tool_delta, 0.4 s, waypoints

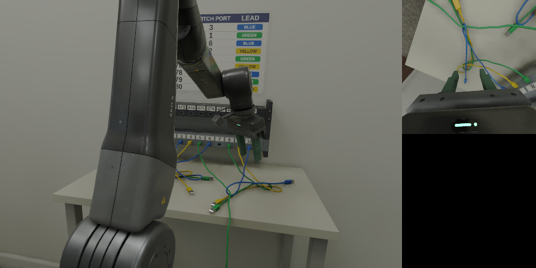R 155 219 717, 24 96 17, -56 0 83, 50. Base. Camera 1144, 1 22 98, 100 -3 0

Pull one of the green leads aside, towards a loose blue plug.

R504497499501501506500
